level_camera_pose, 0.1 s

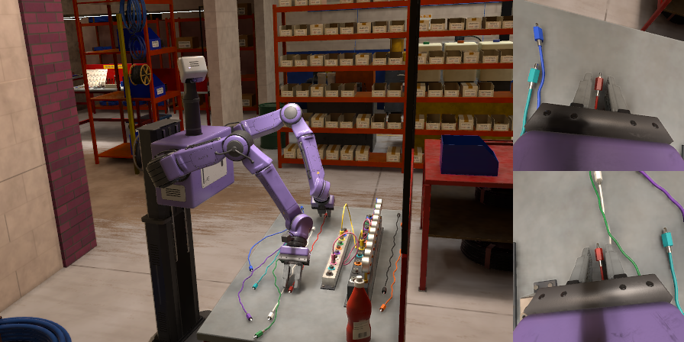R 74 838 1495, -19 76 -62, -95 0 30, 27. L 265 840 2119, 18 76 62, 96 0 -27, 27. Base. Camera 859, -1 29 96, 100 5 0
R518709624481576438405500530027 L566710780518576562596500473027 B500500500

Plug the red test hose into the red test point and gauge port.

R518710624481577439405500530000 L566710779518576562596500473000
